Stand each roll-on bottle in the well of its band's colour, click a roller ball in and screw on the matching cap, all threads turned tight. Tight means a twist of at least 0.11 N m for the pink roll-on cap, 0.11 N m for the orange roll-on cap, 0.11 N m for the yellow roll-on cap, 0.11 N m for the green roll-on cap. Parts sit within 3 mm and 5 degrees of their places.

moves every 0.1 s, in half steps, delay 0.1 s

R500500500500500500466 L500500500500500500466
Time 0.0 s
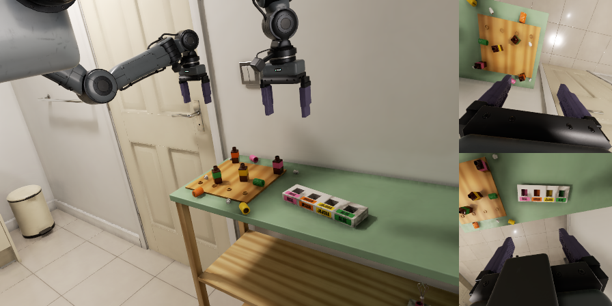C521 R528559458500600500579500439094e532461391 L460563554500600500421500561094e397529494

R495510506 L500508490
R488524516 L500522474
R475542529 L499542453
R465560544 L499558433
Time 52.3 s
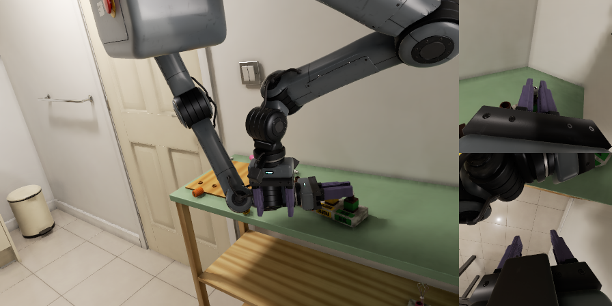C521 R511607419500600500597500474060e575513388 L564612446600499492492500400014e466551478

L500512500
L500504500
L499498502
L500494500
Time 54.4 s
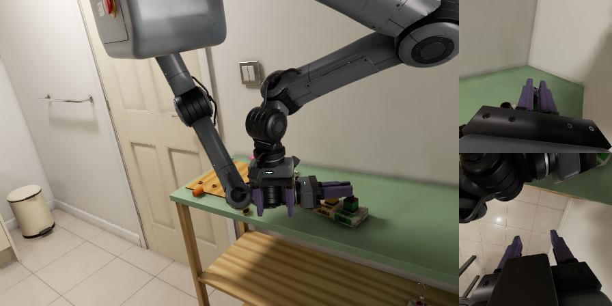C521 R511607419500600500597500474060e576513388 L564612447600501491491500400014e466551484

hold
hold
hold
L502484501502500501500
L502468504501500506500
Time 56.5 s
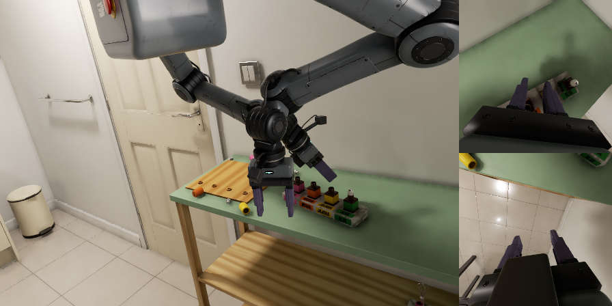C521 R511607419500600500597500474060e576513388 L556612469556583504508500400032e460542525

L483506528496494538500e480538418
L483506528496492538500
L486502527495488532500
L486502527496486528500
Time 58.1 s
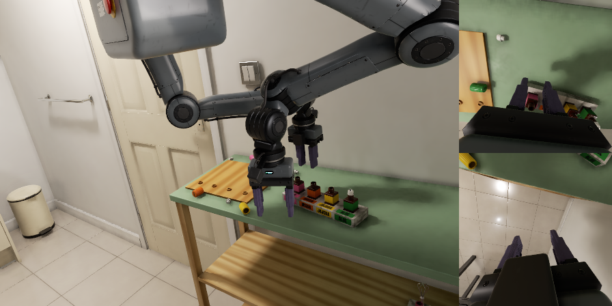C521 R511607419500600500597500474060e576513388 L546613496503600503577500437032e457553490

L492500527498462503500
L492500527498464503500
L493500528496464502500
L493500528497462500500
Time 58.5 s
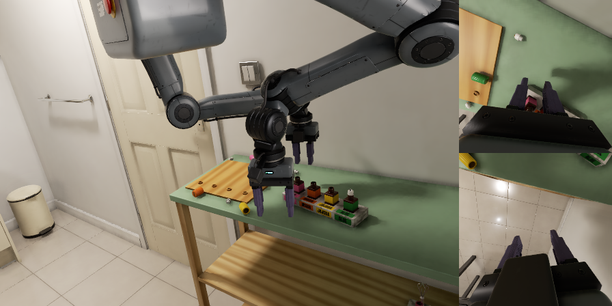C521 R511607419500600500597500474060e576513388 L544613502500600501592500461032e457553488

L493500528497462500500
L492500529496462502500
L493498528496464502500
L493500528497464500500
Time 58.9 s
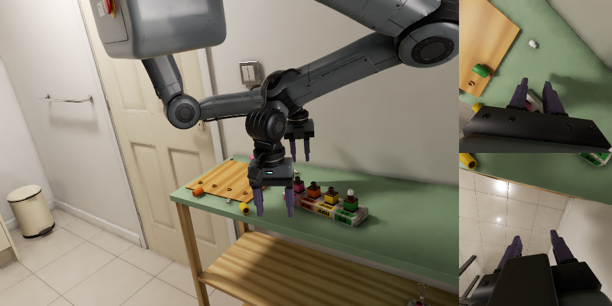C521 R511607419500600500597500474060e576513388 L542613508500600498599500486032e457553487

L493500528496462499500
L493500528496462499500
L496500528496464499500
L495500529497464500500
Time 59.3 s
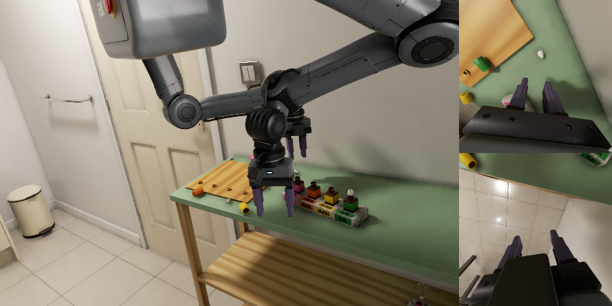C521 R511607419500600500597500474060e576513388 L541613514501600495599500515032e457553486

L493500528498462499500
L493502528497462498500
L493510528497464498500
L495522529497464498500
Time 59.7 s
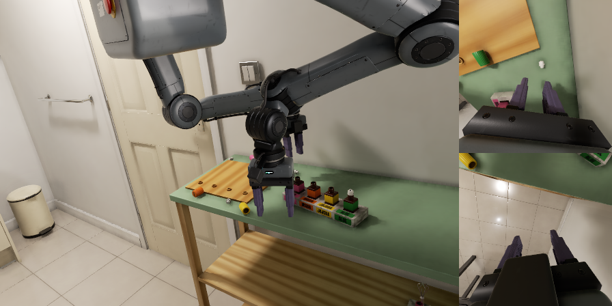C521 R511607419500600500597500474060e576513388 L540613520503600493591500543032e457553485

L495538529497464498500
L496548525497466498500
L497542520498474499500
L497530513498484499500
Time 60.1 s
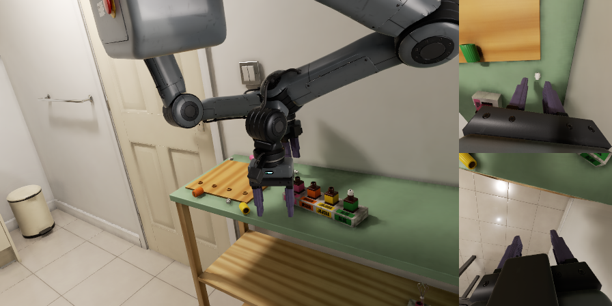C521 R511607419500600500597500474060e576513388 L539621526507599491576500565032e458553486

L499514507500492500500
hold
hold
hold
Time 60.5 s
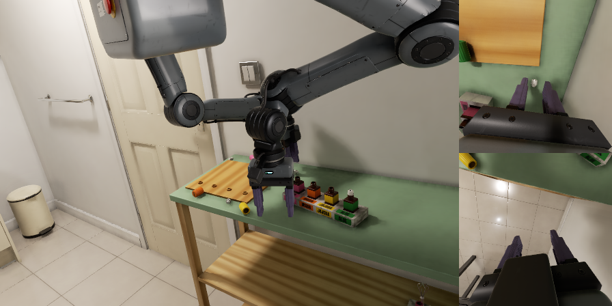C521 R511607419500600500597500474060e576513388 L538625528508599491570500571032e458553487

hold
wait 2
L498514499500496500500
L498528499500492500500
L498532499500492500500
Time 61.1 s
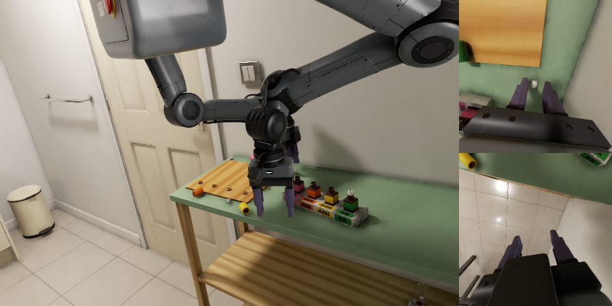C521 R511607419500600500597500474060e576513388 L538627528508599491569501573032e458553487

L500530500501496498468e505500497
L500524500501498498500
L500516497
L500508500
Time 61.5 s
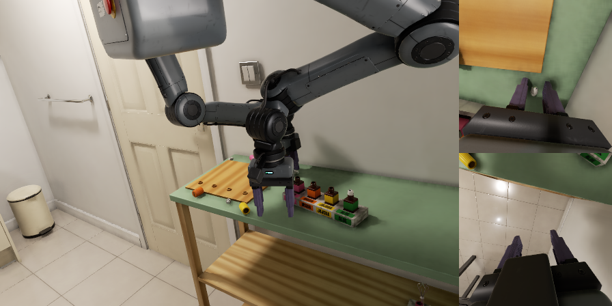C521 R511607419500600500597500474060e576513388 L538633528509599492566500575032e459553486

hold
hold
hold
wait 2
L500478497500502500500
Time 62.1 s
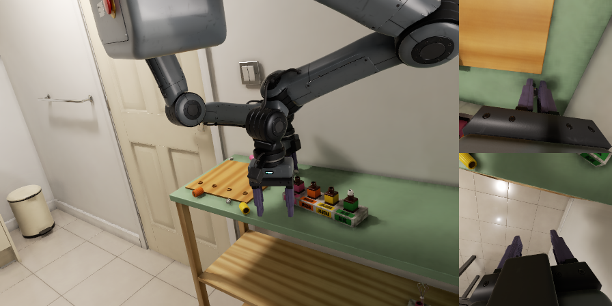C521 R511607419500600500597500474060e576513388 L538634528509599492566500575014e459553487

L499454494500506500500
L500438487500518503500
L502430481502530504500
L503434477503536502500
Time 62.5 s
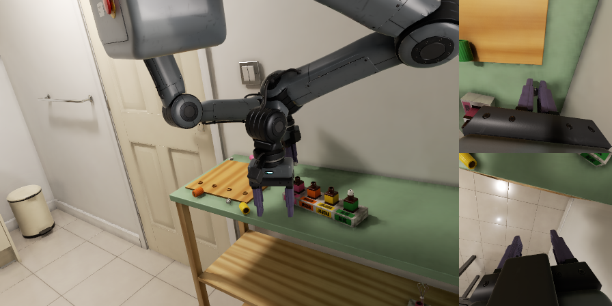C521 R511607419500600500597500474060e576513388 L538623526508599492573500568014e457553485

L503444477503538502500
L503460477502538504500
L503472477503536502500
L504486475503536502500
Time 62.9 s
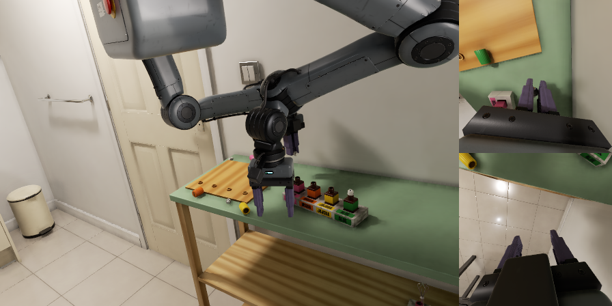C521 R511607419500600500597500474060e576513388 L539612521503600493590500545014e456553485

L501496476503538502500
L503500477503538500500
L502500478503536500500
L503500477504536501500
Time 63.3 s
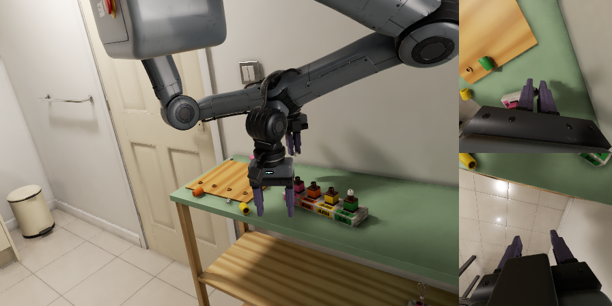C521 R511607419500600500597500474060e576513388 L539611515501600496598500517014e455554485

L503500477504536501500
L503500477503538500500
L503500477503538500500
L504500475503536500500
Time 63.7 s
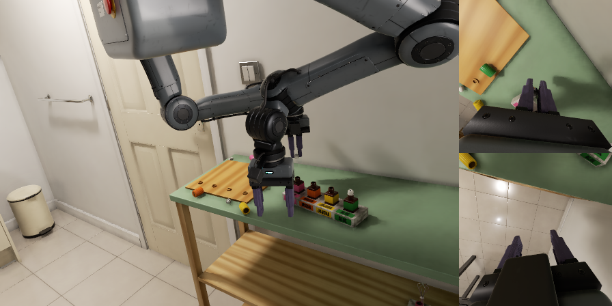C521 R511607419500600500597500474060e576513388 L540611510500600499599500489014e455554486

L505500478503536500500
L505500478504538498500
L503500477504536498500
L504500475504536498500
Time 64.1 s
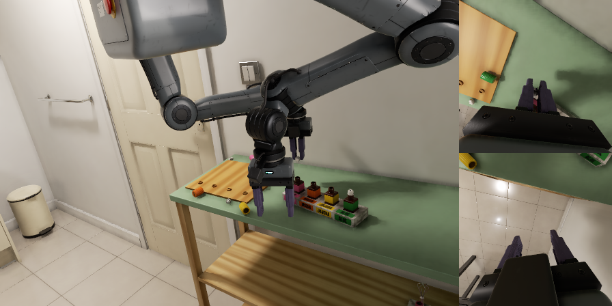C521 R511607419500600500597500474060e576513388 L541611504501600502591500458014e454554487

L506500477502538497500
L505500478502538497500
L503500477501536498500
L504500475502536497500
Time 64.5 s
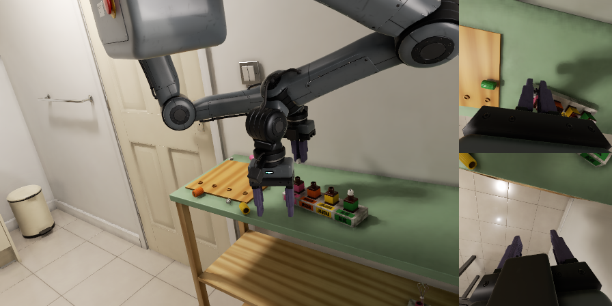C521 R511607419500600500597500474060e576513388 L542611500503600504577500436014e453554488

L507500475502536497500
L505500478502536497500
L504500475502536497500
L504500475502538497500
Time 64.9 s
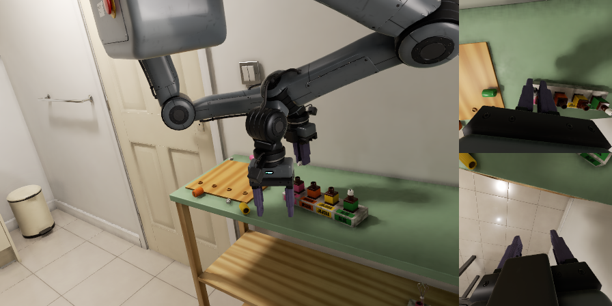C521 R511607419500600500597500474060e576513388 L543611494507600505557500418014e453554490

L504500475502538497500
L504500475501534496500
L507500475501532493500
L509500476503528487500
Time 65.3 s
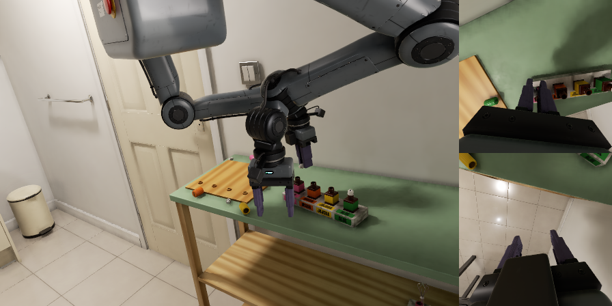C521 R511607419500600500597500474060e576513388 L544611489511599504532500405014e453554492

L509498479505524481500e477494558
L510498477506520477500e474488579
L510498475504514472500
L511498476503510467500
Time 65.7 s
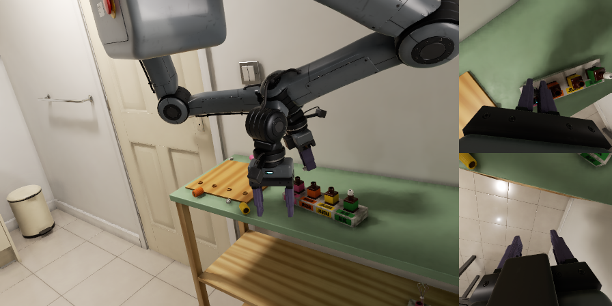C521 R511607419500600500597500474060e576513388 L546610483527596505515501401014e449552504

L511498476503508464500
L511496476501508463500
L511494476501506463500
L510494477503506461500e519472540
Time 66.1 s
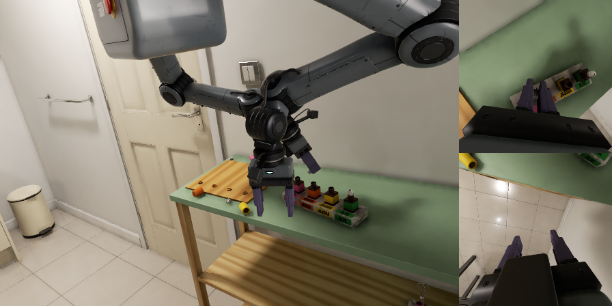C521 R511607419500600500597500474060e576513388 L549610478551586504509500400014e449543527

L510494477503506461500
L510494477503506461500
L513492477503506461500
L511492476503506461500
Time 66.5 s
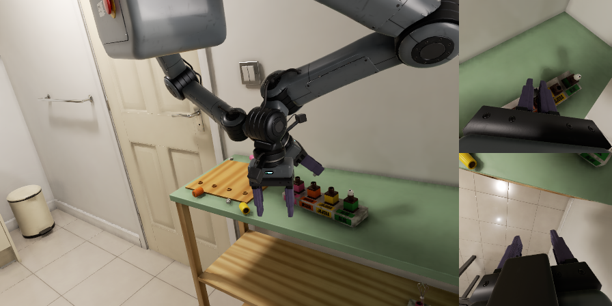C521 R511607419500600500597500474060e576513388 L551608473573568502504500400014e453539532

L510492475501506463500
L507492475500504462500
L507490472500506462500
L507490472499506463500
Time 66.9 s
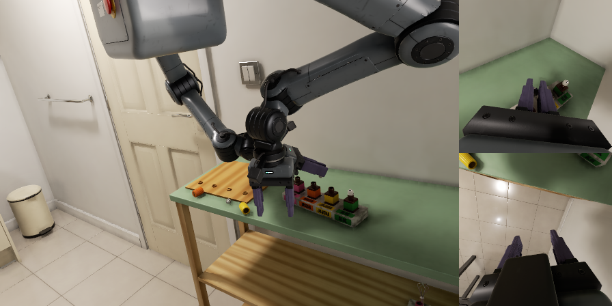C521 R511607419500600500597500474060e576513388 L553606466591541499498500400014e454544524

L507492475499506463500
L507492475499506463500
L505496474499506463500
L504510475498506468500
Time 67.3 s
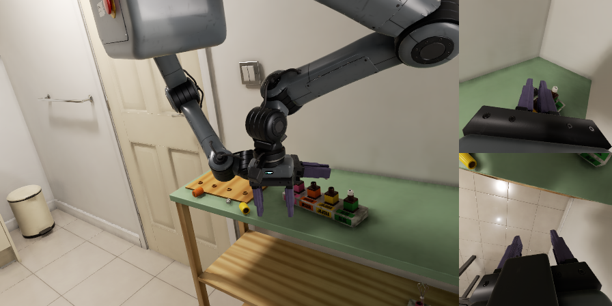C521 R511607419500600500597500474060e576513388 L554605461598517494494500400014e454547517

L502524481498504473500
L500518490500502484500
hold
hold
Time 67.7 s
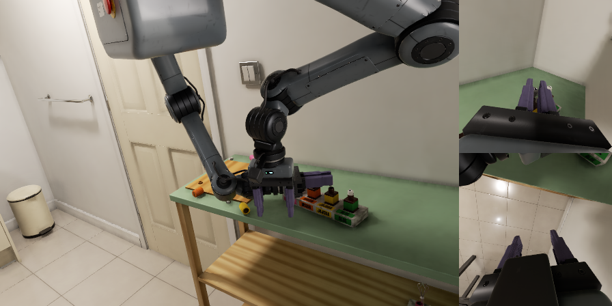C521 R511607419500600500597500474060e576513388 L555608458600500491491500400014e456552502

hold
hold
hold
hold
L500508500
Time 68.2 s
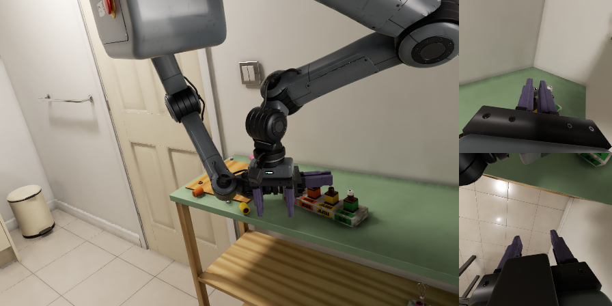C521 R511607419500600500597500474060e576513388 L555608458600501492492500400014e456552502

L498514499
L500516497
L501516498
L500516500
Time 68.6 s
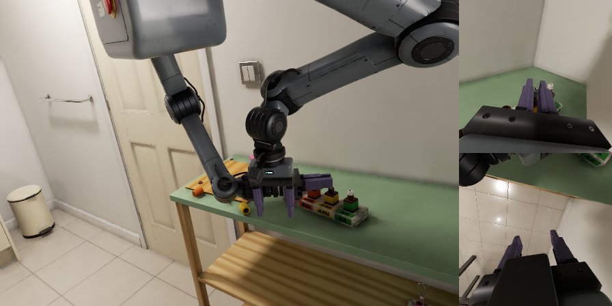C521 R511607419500600500597500474060e576513388 L555610458600501492492500400014e456552499

L499516502
L497518500
L497520500
hold
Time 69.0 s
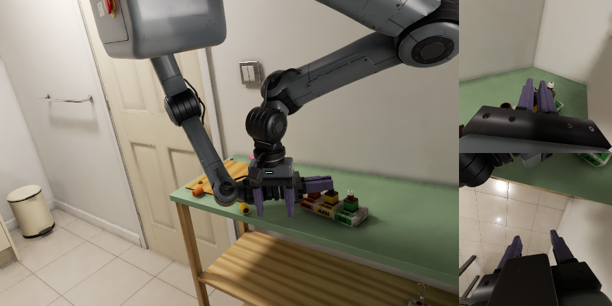C521 R511607419500600500597500474060e576513388 L555612458600498492492500400014e456553495

hold
L497512500
L498506499
L498498499
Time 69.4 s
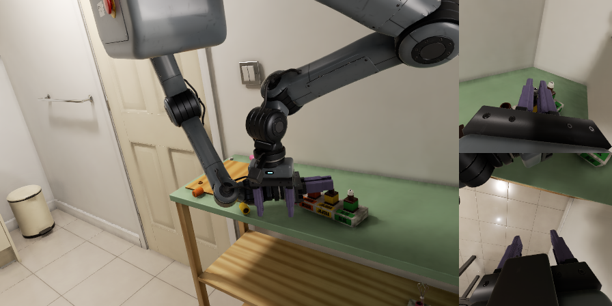C521 R511607419500600500597500474060e576513388 L555612458600498492492500400014e456553495

L500494500
L500492500
hold
hold
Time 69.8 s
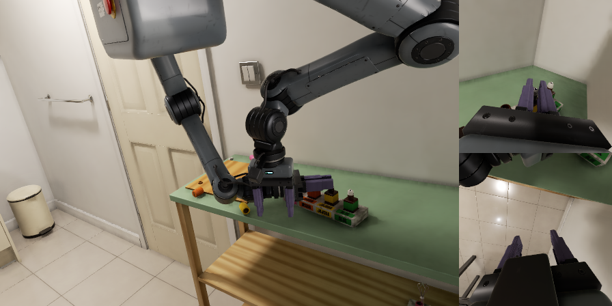C521 R511607419500600500597500474060e576513388 L555611458600501492492500400014e456552499

hold
L500504500
L500506500
L500506500
L500504500
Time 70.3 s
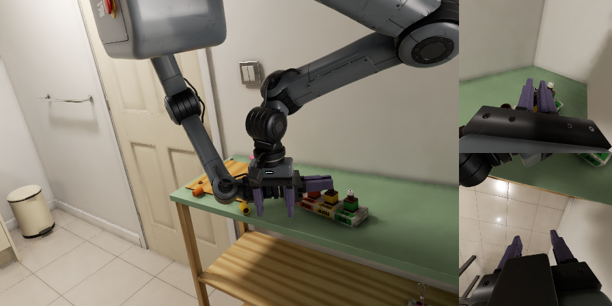C521 R511607419500600500597500474060e576513388 L555611458600501492492500400014e456552498

L500504500
hold
hold
L500502500
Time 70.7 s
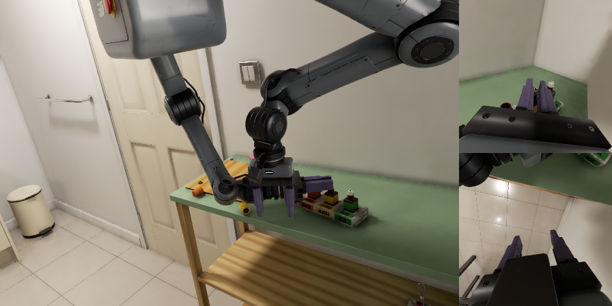C521 R511607419500600500597500474060e576513388 L555612458600500492492500400014e456553497

L500502500502500501513
hold
hold
hold
hold
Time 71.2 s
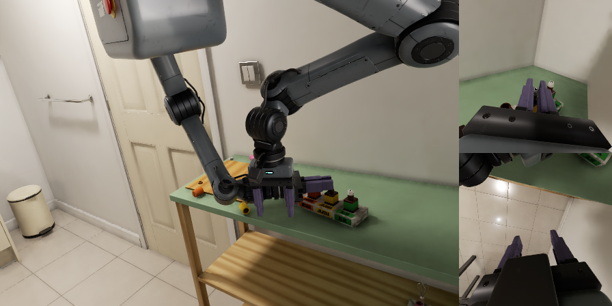C521 R511607419500600500597500474060e576513388 L555612458600501492492500400022e456553497

hold
hold
hold
L499482502499500502500
L492468504499498504500
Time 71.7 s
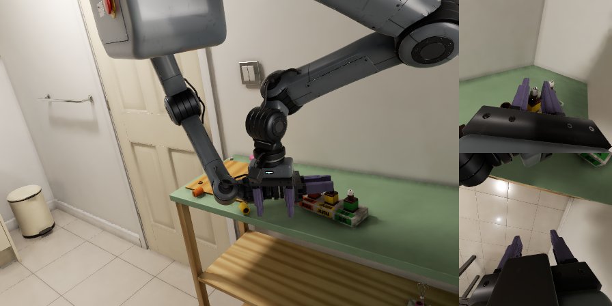C521 R511607419500600500597500474060e576513388 L555612458600501492492500400027e456553497

L478478515502490514500
L462498519501484524508
L453508521499482530500e470492538
L452512526498480532500e469494529
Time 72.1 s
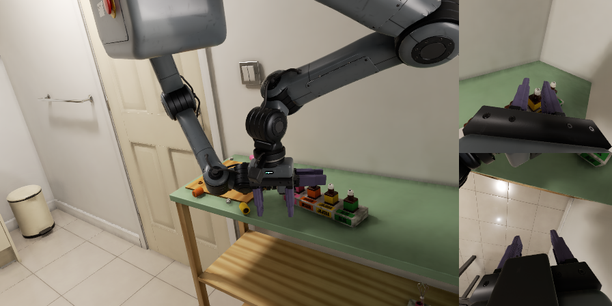C521 R511607419500600500597500474060e576513388 L549608461599515500500500400027e452551508

L450514527498478532500e467496520
L449516523496478530500e467498512
L449514523496480530500
L450514524494480531500
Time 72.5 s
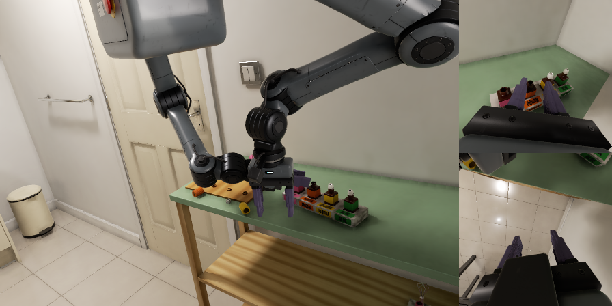C521 R511607419500600500597500474060e576513388 L538611467591538515516500401035e444550513

L449514526494478531500
L446514523494478531500
L445512521489478530500
L446512523489478530500
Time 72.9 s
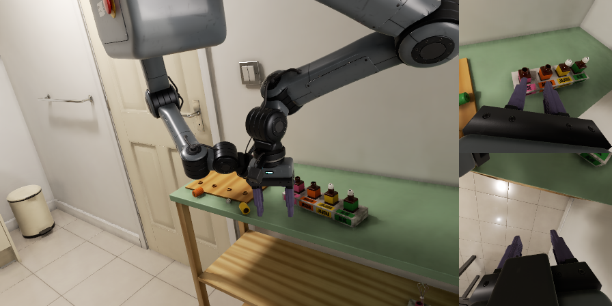C521 R511607419500600500597500474060e576513388 L526614472577559526532500405035e438549514

L447512525489480530500
L445512521488480528500
L445512521486478527500
L445512521483478528500
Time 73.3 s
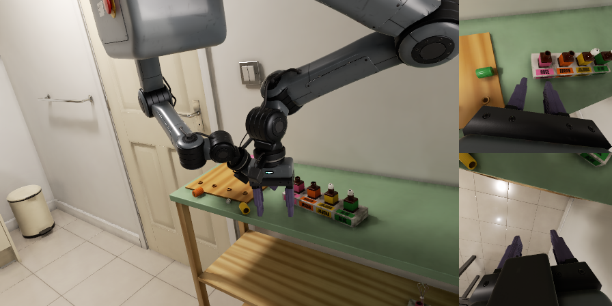C521 R511607419500600500597500474060e576513388 L514617477557577530546500411035e432548516

L447510519483480528500
L444510519485480526500
L445512518482478526500
L446512516480478525500
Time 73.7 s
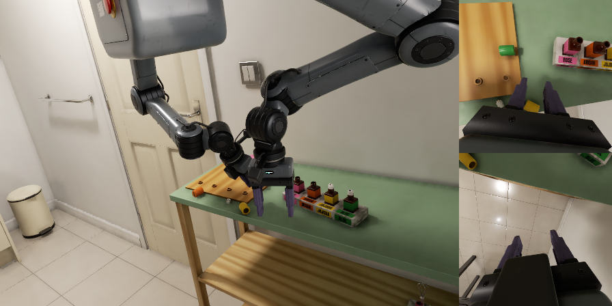C521 R511607419500600500597500474060e576513388 L501619481535590526560500420035e426546519

L446508516479480524500
L446506513477480523500
L449506513478482521500e399484428
L453508511480482519500e413488401
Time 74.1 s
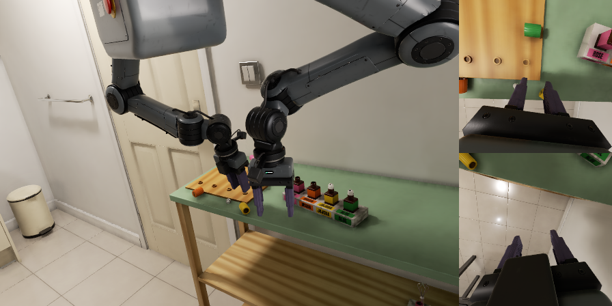C521 R511607419500600500597500474060e576513388 L490621484515598515572500430035e408542515

L458514515481482518500
L456524514480484515500
L464522510487488510500
L484510508
